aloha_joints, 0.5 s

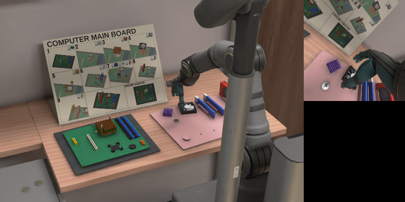R joints -3 13 -3 112 -16 20 24, 532 -8 934, 0 0 -100, 98 -18 0, 71, tips 12 -2 105, 20 81 105, 5 81 105. Torso joints 502. Base. Camera -779 674 1831, 78 -34 -52, -40 -92 1
[-0.051, 0.227, -0.060, 1.947, -0.285, 0.349, 0.418, 0.88, 0.012, -0.002, 0.105, 0.020, 0.081, 0.105, 0.005, 0.081, 0.105, 0.502, 0.000, 0.000, 0.000]

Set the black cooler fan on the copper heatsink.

[0.072, 0.282, -0.035, 1.940, -0.195, 0.287, 0.273, 0.89, 0.012, -0.003, 0.105, 0.020, 0.082, 0.105, 0.005, 0.081, 0.105, 0.502, 0.000, 0.000, 0.000]
